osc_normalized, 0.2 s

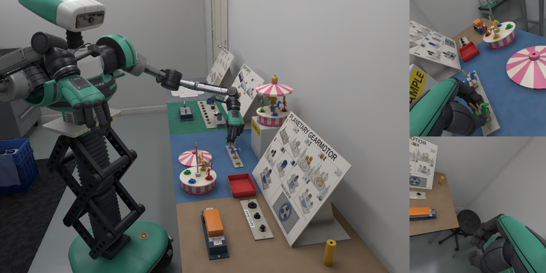R 502 -400 1211, -1 -1 -100, 99 -17 -1, 13, tips 15 33 124, 24 61 126, 6 61 125, -10 40 66, -21 39 60. L 519 353 853, -9 -12 -99, -58 81 -5, 9, tips 15 -36 124, 24 -61 126, 6 -60 125, -10 -40 63, -21 -39 56. Base. Camera 1063 -892 1512, -43 79 -43, 89 46 -4

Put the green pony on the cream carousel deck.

[0.000, 0.000, 0.000, 0.000, 0.000, 0.000, 0.74, 0.000, 0.000, 0.000, 0.000, 0.000, 0.000, 0.000, 0.000, 0.000, 0.000, 0.000, 0.000, 0.000, 0.000, 0.000, 0.000, 0.000, 0.000, 0.000, 0.000, 0.000, 1.00, 0.000, 0.000, 0.000, 0.000, 0.000, 0.000, 0.000, 0.000, 0.000, 0.000, 0.000, -0.009, 0.004, -0.007, -0.010, 0.000, 0.000, 0.000]
